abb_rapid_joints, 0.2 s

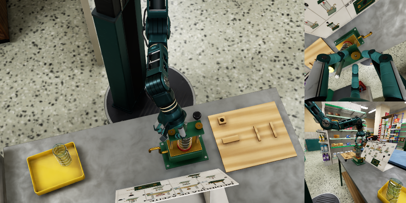R joints 66 28 78 26 -76 139, 333 -439 239, 0 1 -100, -91 41 0, 40, tips 0 -28 152, 24 14 152, -25 14 152. Torso joints 841. Base. Camera 599 -1050 1668, -23 42 -88, 90 42 -4
MoveAbsJ [65.5,28.1,78.1,26.3,-75.8,139.2], vmax, fine, tool0;
g_MoveTo 40.3;
Set_thumb [0.0,-28.4,152.3];
Set_index [24.5,14.1,152.3];
Set_middle [-24.8,14.3,152.1];
Set_torso [841.3];
Set_base [0.0,0.0,0.0];

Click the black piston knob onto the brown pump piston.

MoveAbsJ [64.9,28.5,86.9,25.3,-84.0,143.2], vmax, fine, tool0;
g_MoveTo 40.9;
Set_thumb [0.0,-28.7,152.4];
Set_index [24.6,13.9,152.3];
Set_middle [-25.4,14.0,152.3];
